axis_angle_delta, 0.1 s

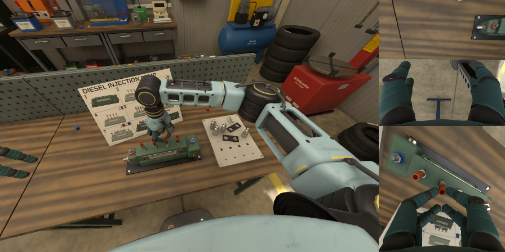R 442 29 155, -1 0 -100, -50 87 0, 11, tips 18 -13 131, 19 14 132, -19 7 129, -19 -9 129. L 315 398 306, 0 0 -100, 0 -100 0, 112, tips 19 66 131, 19 -66 131, -19 -66 131, -19 66 131. Base. Head -13 52. Camera 127 -14 594, 60 -14 -78, -22 -98 0

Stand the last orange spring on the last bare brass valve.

right position: 0.0 0.0 0.1; gripper: 2.3; thumb: 0.0 -0.7 0.0; index: 0.0 0.6 -0.1; middle: 0.0 1.0 0.1; ring: 0.0 -0.8 0.1
left position: 0.0 0.0 0.0
base: 0.0 0.0 0.0
